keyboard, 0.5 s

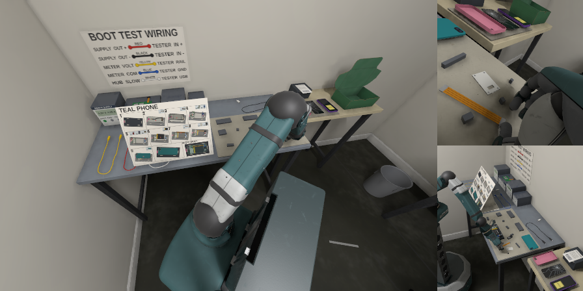R 425 680 620, -11 96 28, 91 -2 41, 12, tips 17 28 107, 17 66 108, 6 43 74. Base. Head -59 50. Camera 1540, 0 77 64, 100 0 0

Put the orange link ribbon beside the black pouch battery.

> a1 f10 x7 thumb 1 5 1 index 1 -4 0
